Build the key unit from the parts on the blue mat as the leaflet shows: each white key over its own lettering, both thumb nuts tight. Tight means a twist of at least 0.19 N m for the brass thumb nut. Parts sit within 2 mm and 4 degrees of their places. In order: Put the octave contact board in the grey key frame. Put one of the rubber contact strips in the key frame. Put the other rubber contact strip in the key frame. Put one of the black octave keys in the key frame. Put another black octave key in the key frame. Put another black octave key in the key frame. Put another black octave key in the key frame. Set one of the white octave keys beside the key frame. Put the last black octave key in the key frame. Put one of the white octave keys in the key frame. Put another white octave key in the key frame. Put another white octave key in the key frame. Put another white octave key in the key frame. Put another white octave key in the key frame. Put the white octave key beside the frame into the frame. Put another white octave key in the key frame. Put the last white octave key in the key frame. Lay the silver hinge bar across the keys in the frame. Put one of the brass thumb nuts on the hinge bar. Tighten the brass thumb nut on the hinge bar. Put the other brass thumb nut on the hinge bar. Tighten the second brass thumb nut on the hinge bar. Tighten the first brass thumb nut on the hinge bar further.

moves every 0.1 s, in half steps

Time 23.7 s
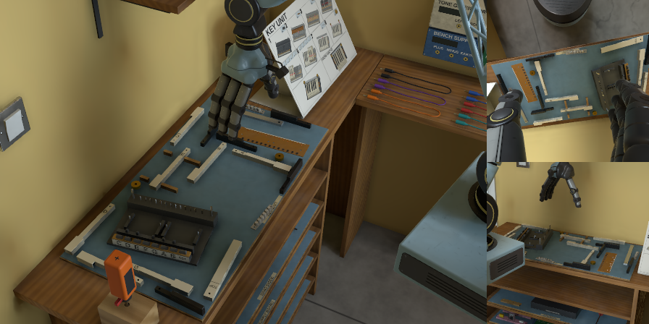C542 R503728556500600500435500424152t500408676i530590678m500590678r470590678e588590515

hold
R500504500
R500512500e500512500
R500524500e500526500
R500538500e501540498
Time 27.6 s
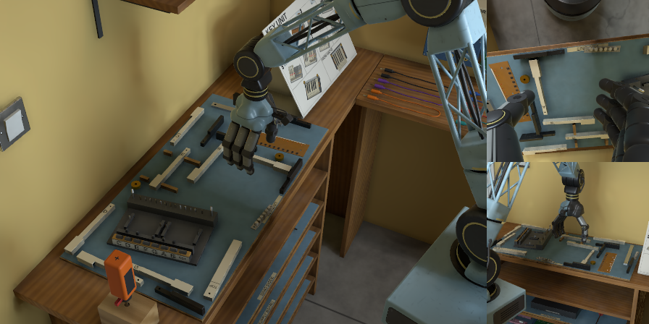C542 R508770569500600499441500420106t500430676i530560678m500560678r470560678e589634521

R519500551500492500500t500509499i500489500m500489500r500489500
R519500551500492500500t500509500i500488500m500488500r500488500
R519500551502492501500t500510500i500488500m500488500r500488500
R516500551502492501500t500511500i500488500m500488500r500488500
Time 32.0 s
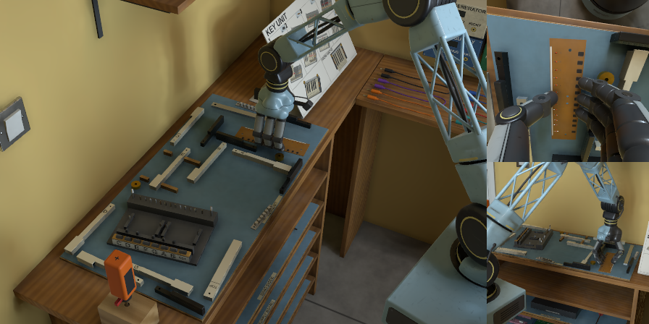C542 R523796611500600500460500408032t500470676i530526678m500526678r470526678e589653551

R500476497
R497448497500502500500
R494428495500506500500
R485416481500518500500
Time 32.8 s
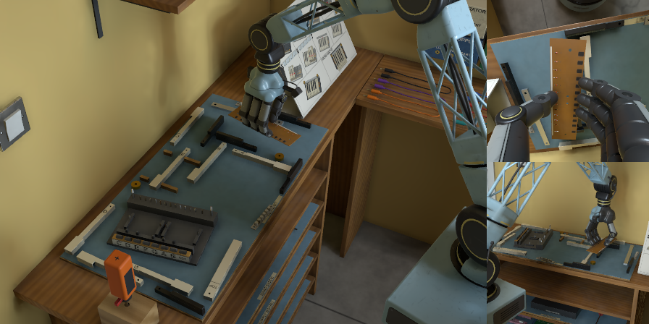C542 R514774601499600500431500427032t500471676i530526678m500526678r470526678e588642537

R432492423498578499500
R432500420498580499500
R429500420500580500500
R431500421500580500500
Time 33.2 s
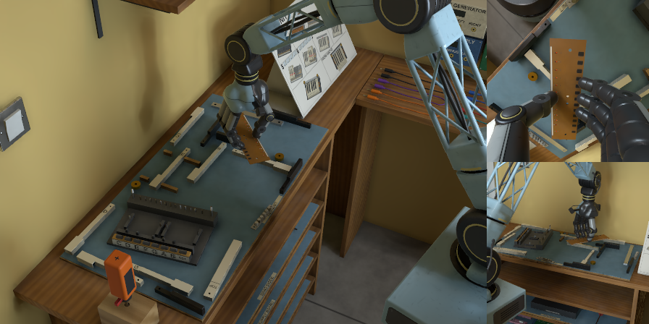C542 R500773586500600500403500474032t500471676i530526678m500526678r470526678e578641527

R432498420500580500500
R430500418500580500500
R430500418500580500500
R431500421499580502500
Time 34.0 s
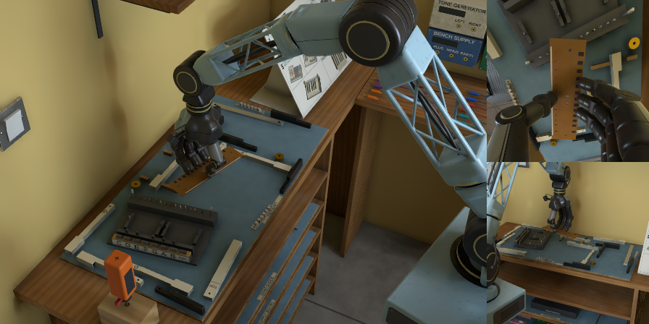C542 R472773554500600500434500576032t500471676i530526678m500526678r470526678e559645505

R432500423500582500500e453522432
R429498420500580500500
R432502420500580500500
R435506425500576503500
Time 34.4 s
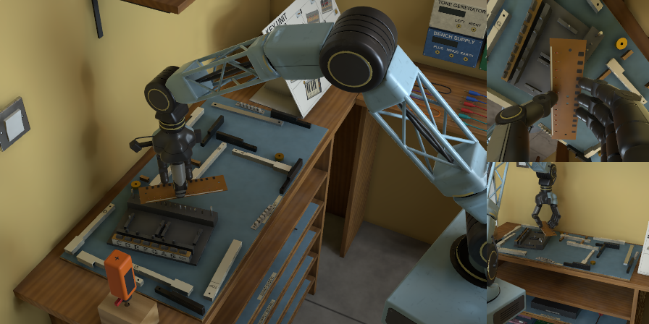C542 R460773540500600500478500598032t500471676i530526678m500526678r470526678e550650492

R441516433500568503500
R454532447500554500500
R467546461500538500500
R482544481500522500500
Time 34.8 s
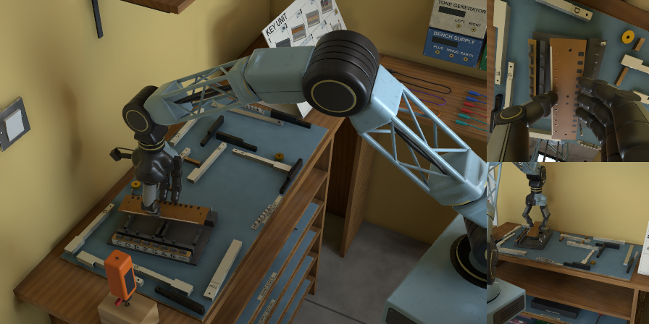C542 R449777528500600500522500598032t500471676i530526678m500526678r470526678e542656484

R494532492
R498516499
hold
R500498500
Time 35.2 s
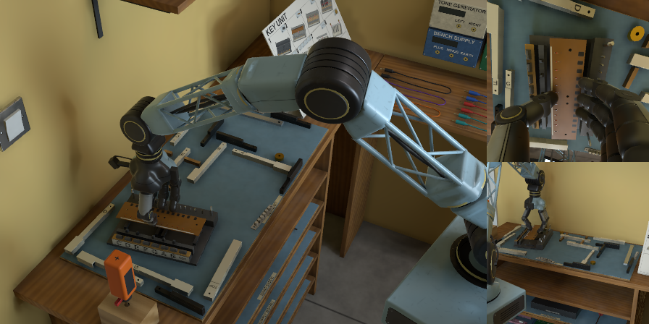C542 R447783526500600500528500596032t500471676i530526678m500526678r470526678e540658483

hold
R502500501500502500500
R503500500
R504500498500504500500
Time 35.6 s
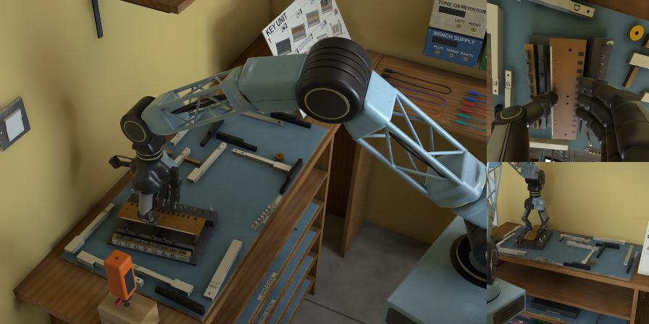C542 R447783526500600500529500596032t500471676i530526678m500526678r470526678e540658483

R504502498
R503506500
R500514500
R500520500
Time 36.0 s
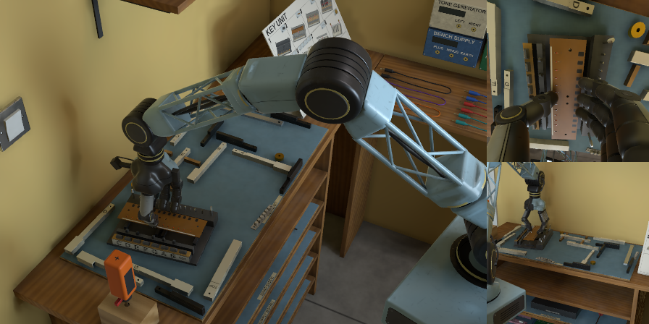C542 R448784526500600500530500595032t500471676i530526678m500526678r470526678e539658483

R500526500
R502528501
R500524500
R500518500
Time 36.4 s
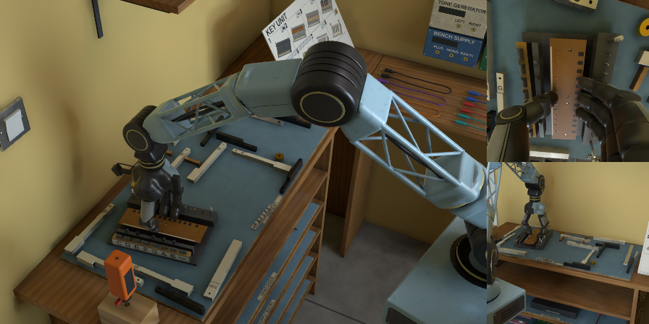C542 R448790526500600500530500595032t500471676i530526678m500526678r470526678e538660483

hold
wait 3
R500500500
Rt500505499i500498500
R501500498t500502499i500501500m500500499r500500499
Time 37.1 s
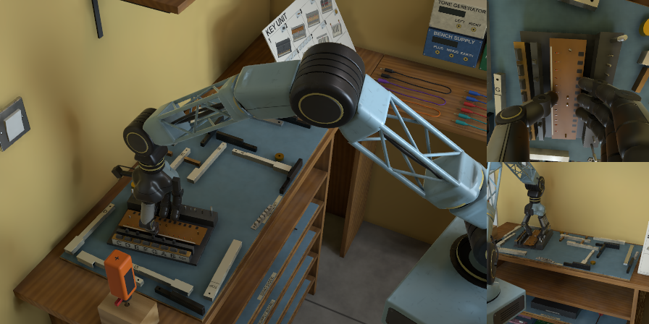C542 R448791526500600500530500595032t500471676i530526678m500526678r470526678e537661483

Rt500499500i500503500m500502500r500502500
Rt500498500m500503500r500503500
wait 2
Ri500502500
hold
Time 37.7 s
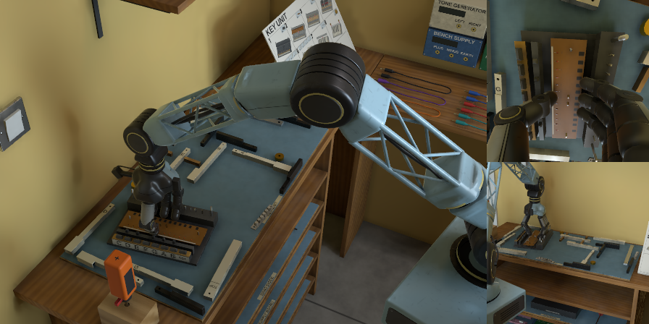C542 R448791525500600500530500595036t500469676i530528678m500529678r470529678e537661483

hold
R507490501
R519476503
R537458506
R552450508
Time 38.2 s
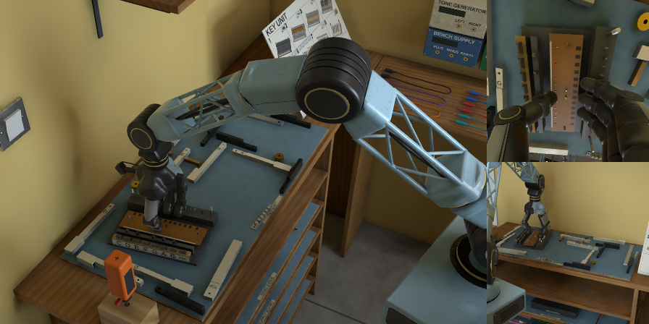C542 R451787526500600500530500595036t500469676i530529678m500529678r470529678e541657483

R554454507
R544466507i500499500
R526482504
hold
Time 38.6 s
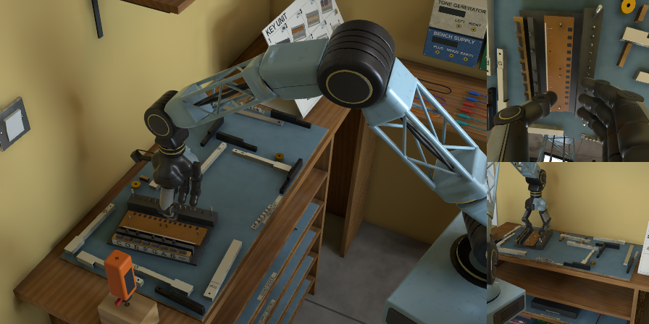C542 R460779527499600500530500595036t500469676i530529678m500529678r470529678e549649483

hold
hold
Rt500496501i500505502m500503501r500505502
Rt500482506i500523505m500518505r500523505
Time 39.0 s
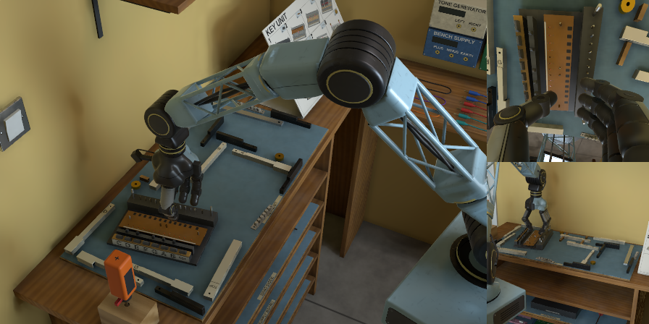C542 R460779527500600500530500595037t500469676i530529678m500529678r470530678e548649483

Rt500460506i500554501m500534505r500557500
Rt500446500i500580484m500550500r500579484
Rt500455495i500570475m500545495r500569475
Ri500543478r500541478
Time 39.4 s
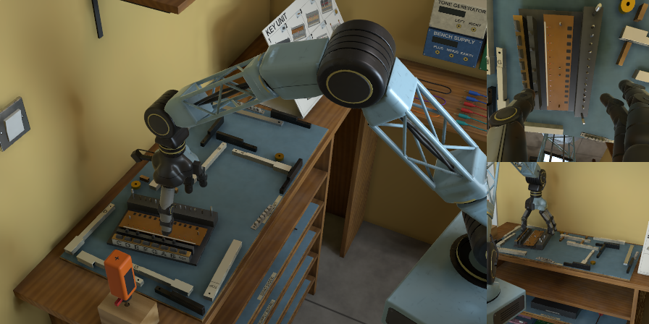C542 R460779527500600500530500595134t500421681i530606670m500578681r470606670e548649483

Rt500487496i500518487r500518488
Rt500493497i500507494m500504499r500507494
Rt500496499
Rt500502499m500496500r500501499
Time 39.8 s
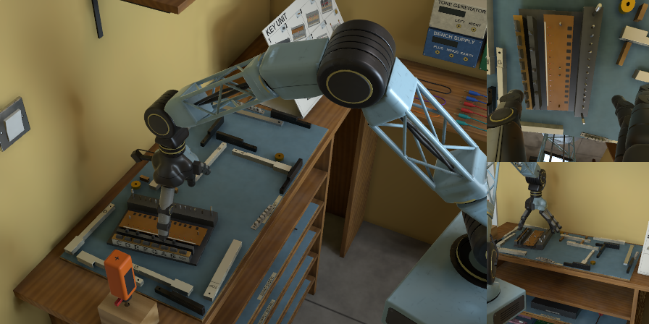C542 R460779527500600500530500595152t500408676i530621661m500591678r470624657e548649483

R503500500t500507500i500504496m500492500
R506500502500496500500t500510500m500489500
R511500502500492500500t500510499m500490500
R514498502500490500500t500509499m500490500
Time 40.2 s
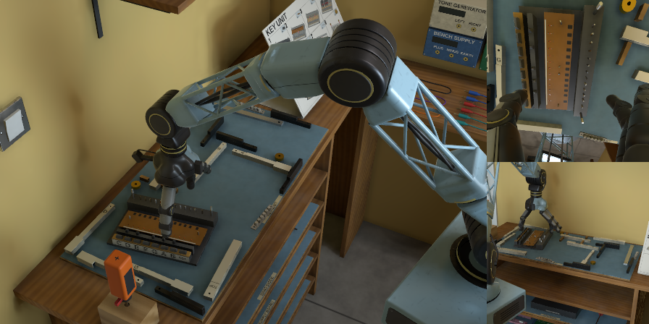C542 R461779527500600500528500596138t500417677i530620661m500579678r470625657e549649483

R517498502500488500500t500508500m500490500
R521500503500484500500t500507500m500489500
R527500505500480500500t500507500m500489500
R533498505500476500500t500507500m500489500
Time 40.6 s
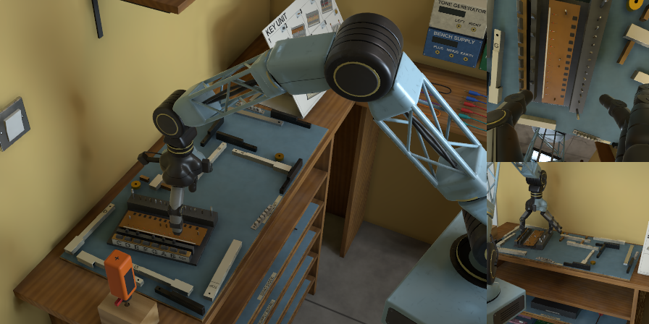C542 R465780528500600500517500598116t500426676i530620661m500566678r470625657e552646484

R537498506500474500500t500507500m500489500
R540500506500472500500t500508500m500488500
R540500506500470500500t500508499m500488500
R542500507500470500500t500509499m500488496
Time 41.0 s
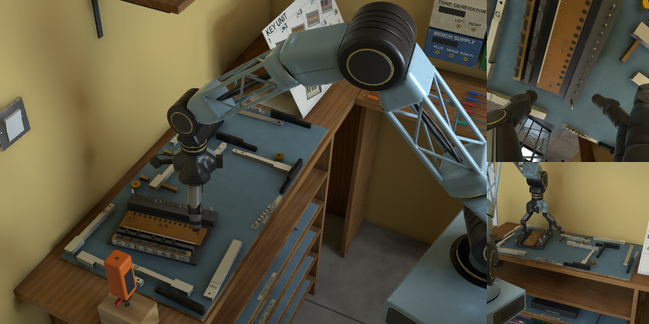C542 R473779529499600500498500600094t500435676i530620661m500552678r470625657e557642486

R540500506498470499500t500509499m500489491
R543500505498470499500t500509500m500489487
R542498507500470500500t500510500m500490486
R542498507500468500500t500510500m500490491
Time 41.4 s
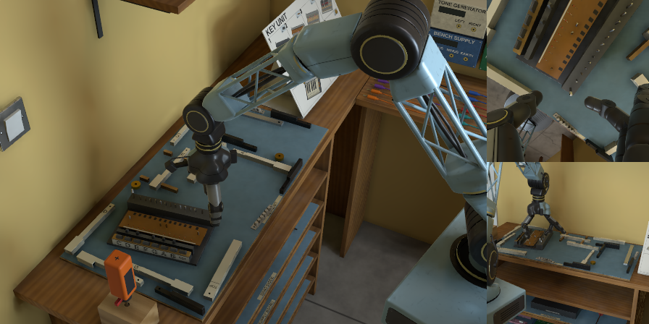C542 R481779530499600500477500597068t500445676i530620661m500536665r470625657e563639489

R542500507500468500500t500510495m500490495
R542500507500470500500t500511490m500490499
R543500505501470498500t500511485m500494499
R543498505501470498500t500510486m500494500
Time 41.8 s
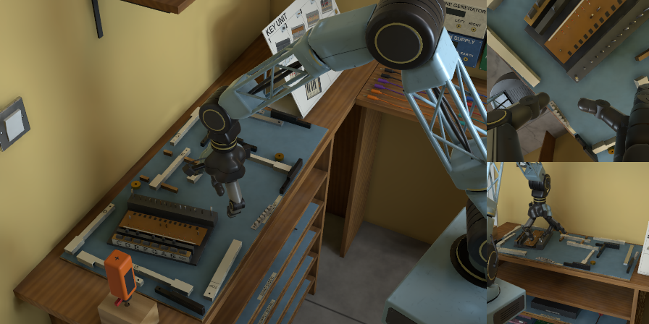C542 R490779531499600500456500590043t500459667i530620661m500525660r470625657e569635491

R539500507500470500500t500510491
R542500507498470499500t500508496m500497500
R542500507498470499500t500507500
R540500506500470500500t500505501
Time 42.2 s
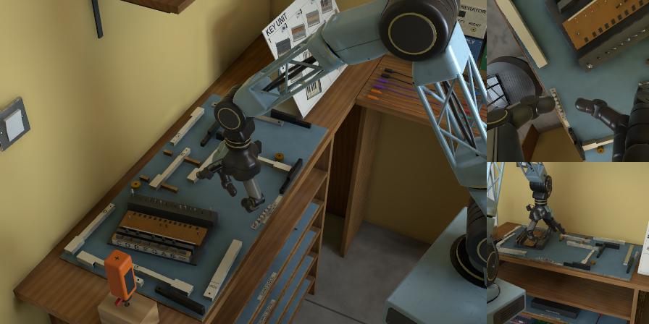C542 R498779532500600500438500578029t500469657i530620661m500522660r470625657e575633493

R540500506500470500500t500506501
R537498506500472500500t500502499i500505496m500498499
R534500506501476498500t500503499i500502498m500495498r500495504
R530508505501480498500t500502500i500505496m500501500r500501500
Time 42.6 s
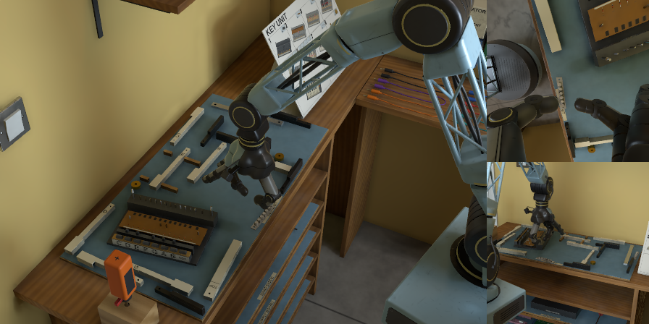C542 R504779533499600500425499566024t500473658i530620661m500521660r470624657e580630495

R526520504500482500500t500501500m500499500r500501500
R520536504498484499500t500502500m500503501
R517552502498488499500i500504496
R511556502500492500500
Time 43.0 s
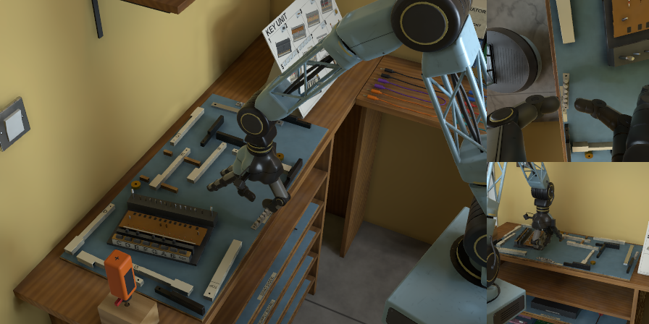C542 R509786534500600500417500556022t500475658i530623659m500521660r470624658e579631497

R509546502500494500500r500502498
R504528501i500504496r500502498
Ri500503497
R501502498
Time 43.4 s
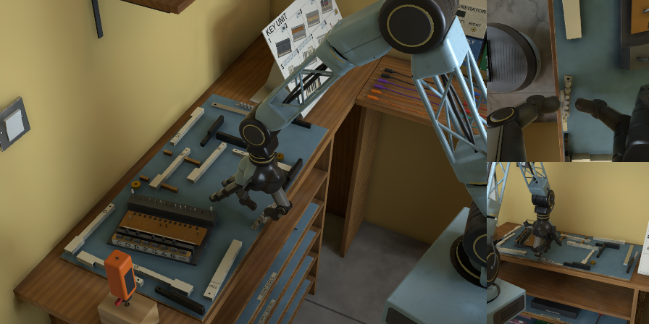C542 R511793534500600500415500553022t500476658i530621660m500522660r470623659e575634500

Rr500503497
hold
Ri500503497
R500504500
R500508500
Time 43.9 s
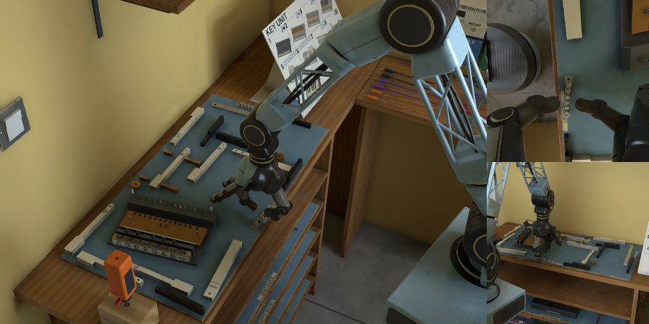C542 R511793534500600500415500553022t500476658i530620661m500522660r470622659e575634500

R499518502i500503497
R499522502
R500526500i500503497
R500526500i500506495
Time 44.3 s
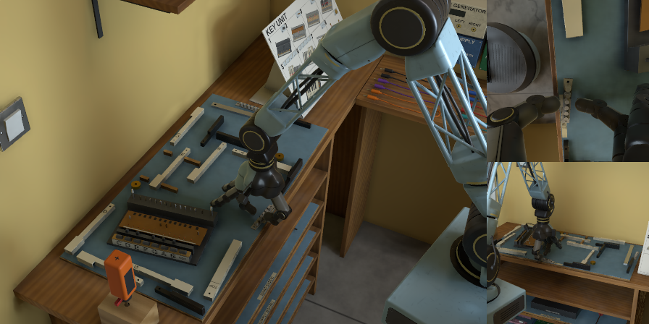C542 R511798534500600500415500553022t500476658i530618663m500522660r470622659e572635501

R502522501
R500514500i500505496
Ri500503497
hold
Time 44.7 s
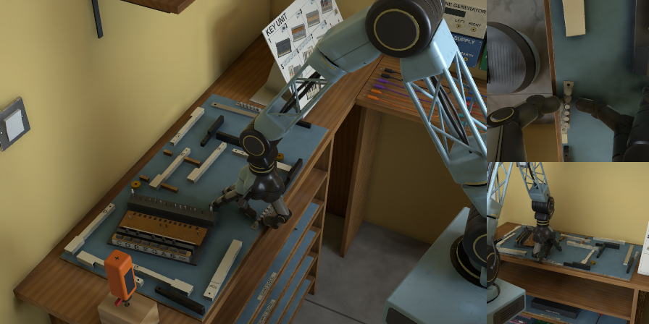C542 R511800534500600500415500553022t500476658i530623658m500522660r470622659e570637502

hold
R502502501
R502504501
hold
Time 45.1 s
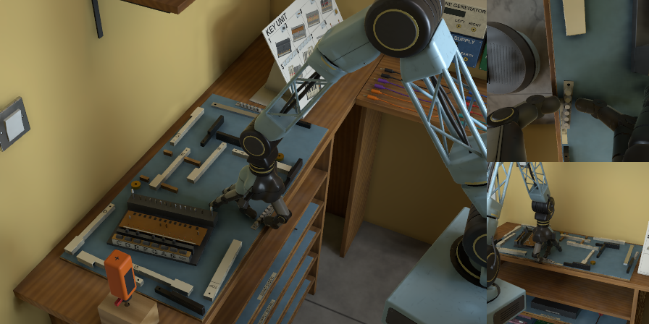C542 R511800534500600500415500553022t500476658i530624657m500522660r470622659e570637502

hold
R500502500
R500504500
hold
Rm500500501
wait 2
Rt500503501m500497501r500502498
Rt500505500m500496500
Rm500495500
Rt500504500m500495500
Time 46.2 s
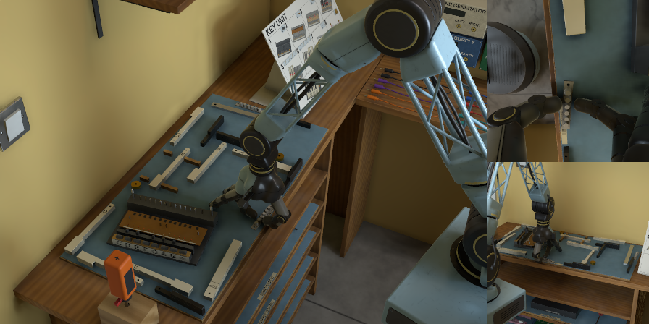C542 R511800534500600500415500553018t500478658i530625657m500520660r470622660e570637502

Rm500496500
Rt500503500m500496500
Rt500504500m500495500
hold
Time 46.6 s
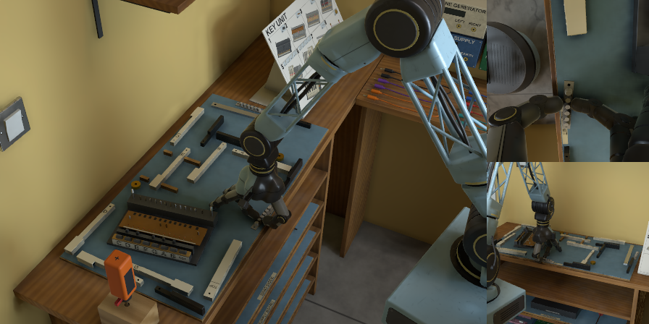C542 R511800534500600500415500553011t500480658i530625657m500514660r470622660e570637502

Rt500504500m500496500
Rt500504500m500495500
Rt500500499m500500501
Rt500502498i500498502m500497498r500502498
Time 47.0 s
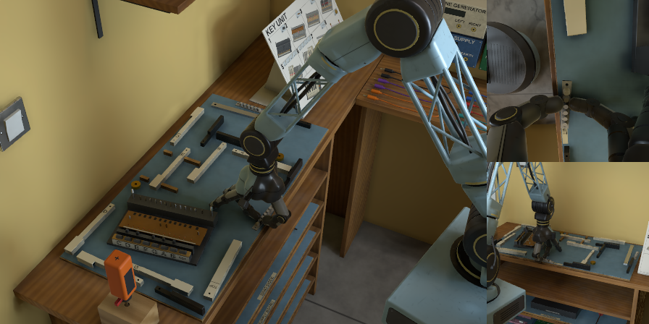C542 R511800534500600500415500553008t500481658i530624657m500512660r470621660e570637502

Rt500503498i500493506m500496497r500498502
Rr500495504
Rt500504499i500492506m500496498r500493505
Ri500492506r500492506
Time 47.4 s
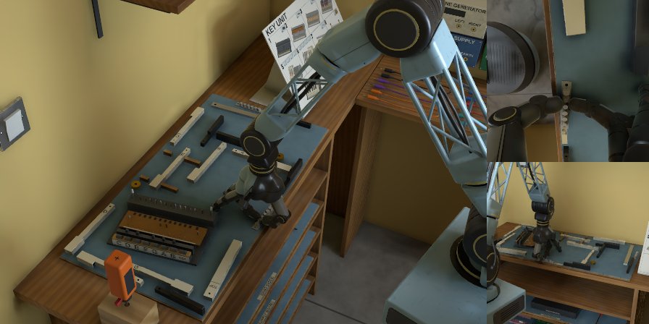C542 R511800535499600500415499553008t500480658i530618662m500511660r470618662e570637502

R500504500500500500500
Ri500492506r500492506
hold
R501504498i500492505r500492506
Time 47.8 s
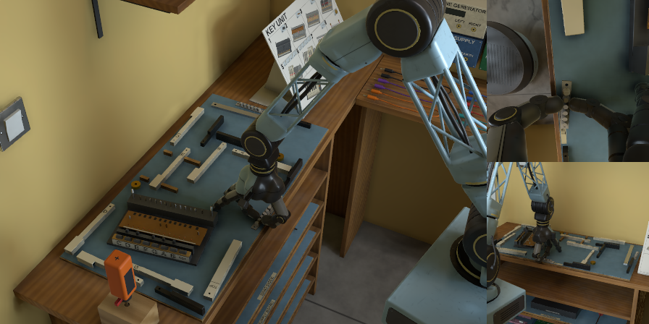C542 R510800535498600501415498553007t500481658i530616664m500512660r470616664e571637502

R501494498
R501480498i500492505
R488456495497510497500i500492505r500496503
R470436492498524499500i500492505
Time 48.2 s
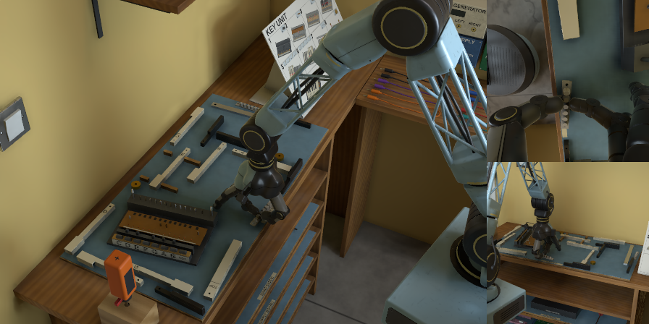C542 R509794534499600500418499557007t500481658i530607670m500512660r470610669e573635500

R437428485498546499500i500492504
R411432478498566499500
R392452475498578499500
R386472473498582499500
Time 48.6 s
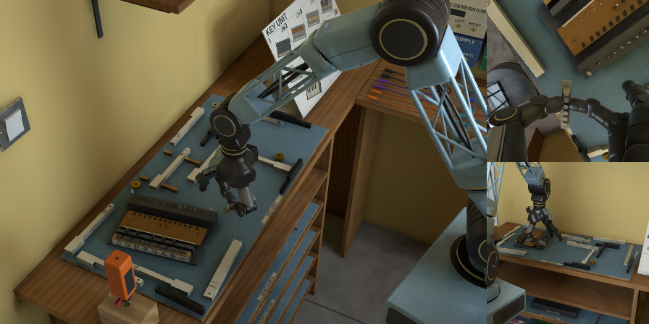C542 R494783531499600500446500584007t500481658i530600673m500512660r470610669e570635492

R383490473500584500500
R380502473500586500500
R389516472500582500500
R399526476500574500500
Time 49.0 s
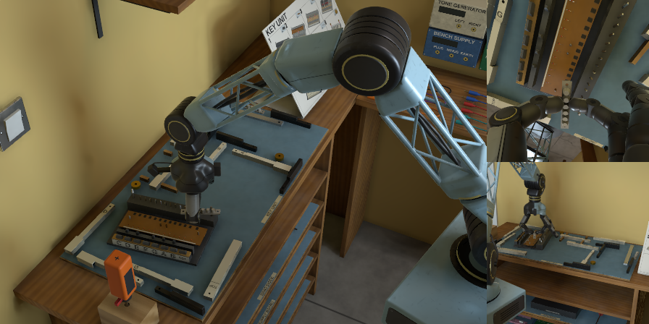C542 R468784525501600500508500600007t500481658i530600673m500512660r470610669e555644485

R425530483502554501500e442546487
R452526488502534501500e466530500
R480516496500518503500
hold
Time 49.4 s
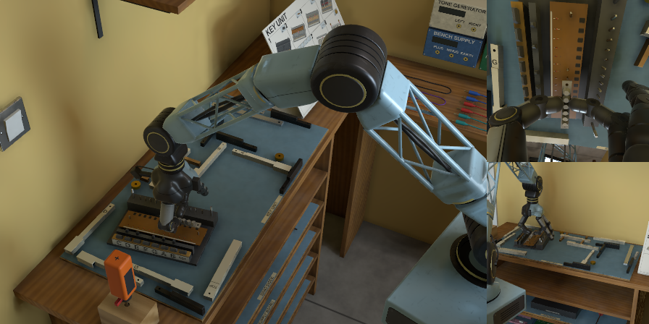C542 R459788523501600500530500595007t500481658i530600673m500512660r470610669e546652483

hold
hold
hold
R500502503500498500500
R499502504
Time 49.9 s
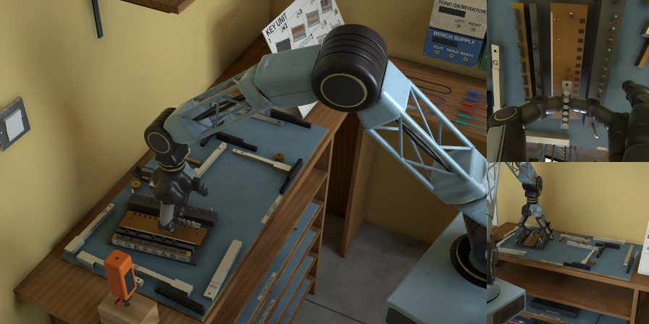C542 R460788523500600500530500596007t500481658i530600673m500512660r470610669e546652483

R499506504
R502508501
R502516501
R502522501
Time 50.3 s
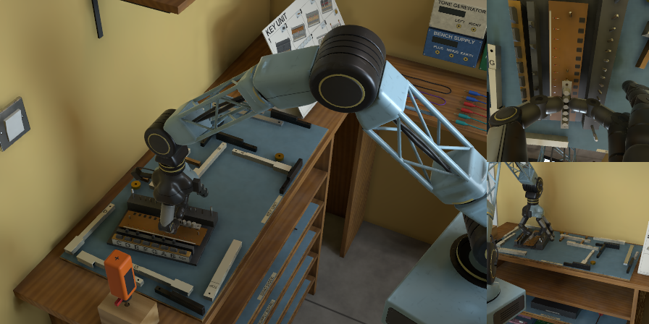C542 R460790523500600500529500596007t500481658i530600673m500512660r470610669e545653483

R500526500
R500524500
R500518500
R502514501
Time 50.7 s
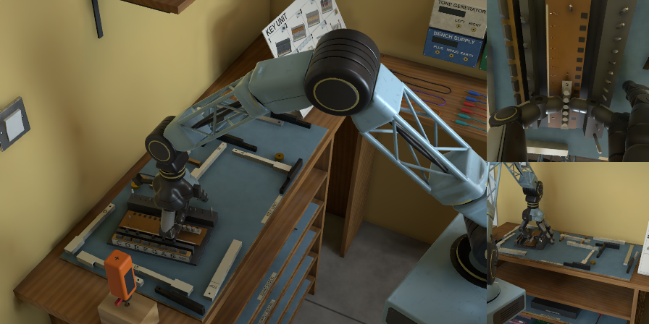C542 R459794523500600500529500596007t500481658i530600673m500512660r470610669e543655484

hold
hold
R501506498
R501502498
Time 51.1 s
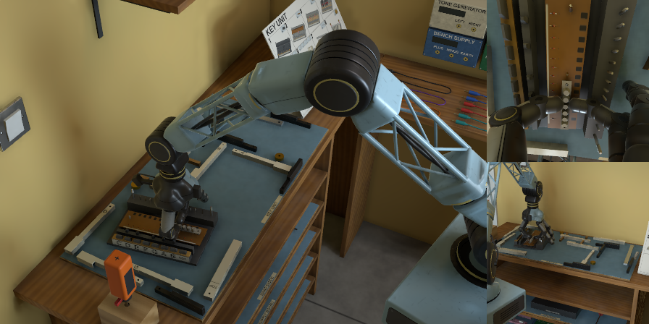C542 R459794523500600501529499596007t500481658i530600673m500512659r470610669e543655483

R503504497
R501506498
hold
hold
R501500498
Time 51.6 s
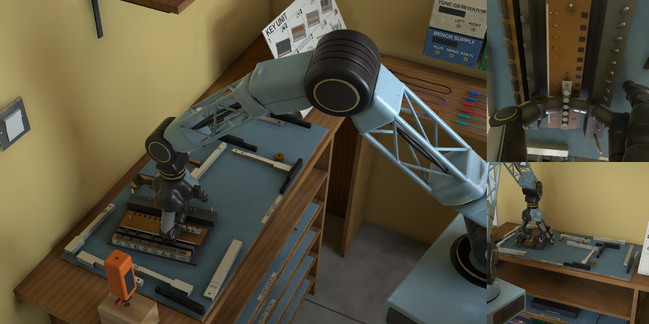C542 R460794523500600501529499596007t500481658i530600673m500512660r470610669e543655483

R501494498
hold
hold
hold
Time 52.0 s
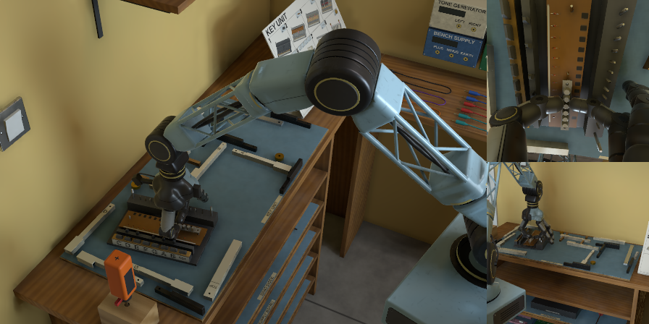C542 R459794523500600500529500596007t500481658i530600673m500512660r470610669e543654484

R503500500502500501500
R503502500503500503500
R501502498506500502500
R501502498506500502500e504494498
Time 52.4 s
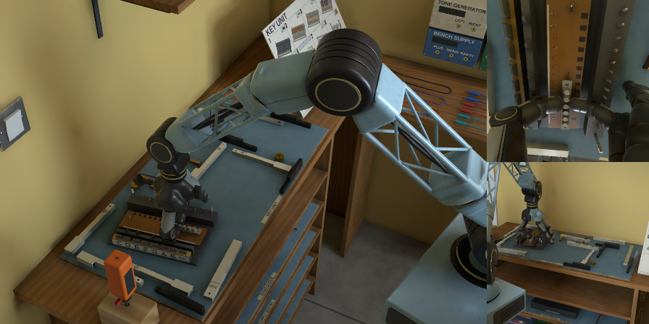C542 R460794523499600502529498596007t500481658i530600673m500512660r470610669e544654483

R501502498e505496504
Re503498505
hold
hold
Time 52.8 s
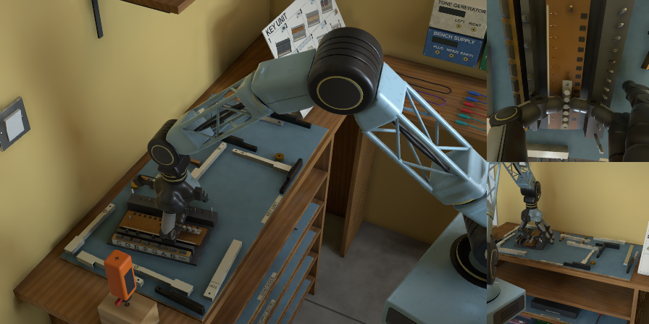C542 R460794523498600504529497596007t500481658i530600673m500512660r470610669e544653483

Rt500502499m500496498r500501499
R501500498t500501499m500499499r500501500
Rt500499500m500501500
hold
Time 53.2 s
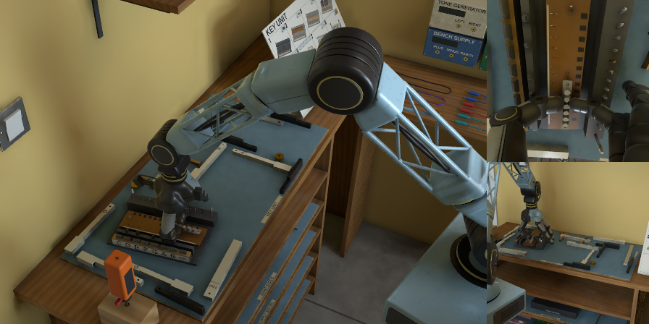C542 R460794523498600504529497596008t500482658i530600673m500513660r470611668e544653483

Rt500498500m500501500r500499501
Rm500502500
Rt500495500m500504500
Rt500493501m500504500
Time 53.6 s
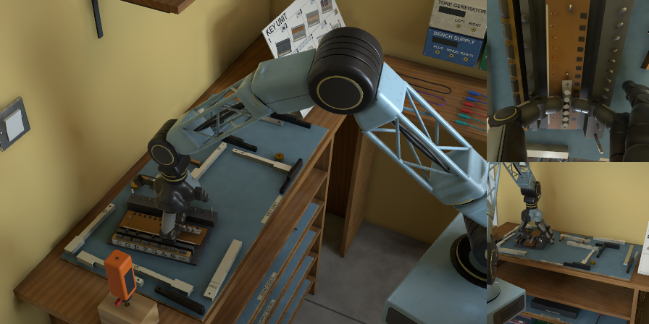C542 R460794523498600504530497595010t500481657i530600673m500515660r470610669e544653483

Rt500492501
Rt500492501m500502500
hold
Rt500493502m500503501
Rt500493502
Rm500504501
Rt500493503
Rt500493503m500504501
